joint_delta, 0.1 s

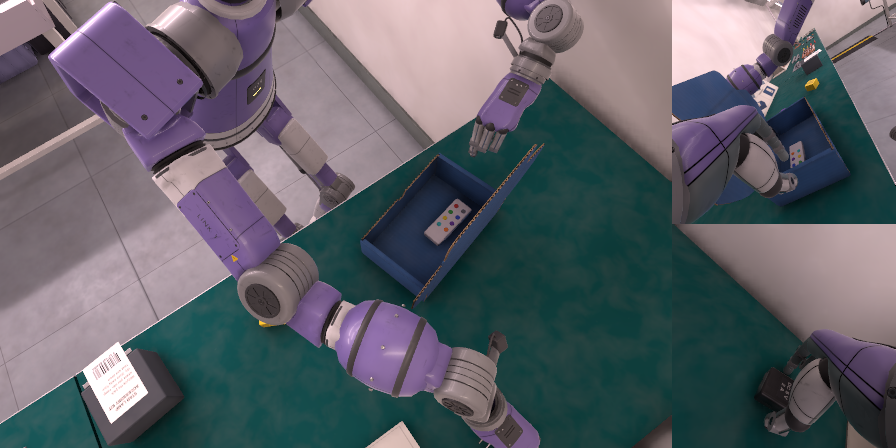R joints 81 17 -34 48 23 -58 24, 717 -228 22, -1 0 -100, 99 -15 -1, 38, tips 15 11 124, 15 84 125, 7 44 74, -10 40 66. L joints 90 66 -75 105 125 -56 -69, 435 162 125, 0 -26 -97, -1 97 -26, 10, tips 15 -29 124, 15 -65 125, 7 -43 74, -10 -40 66. Torso joints 424. Base. Camera 538 -306 830, -30 25 -92, 80 59 -10

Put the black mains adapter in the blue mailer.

R500500500500500500500493t500505500i500495500m500500500r500500500 L500500500500500500500501t500500500i500501500m500499499r500500499 B500500500
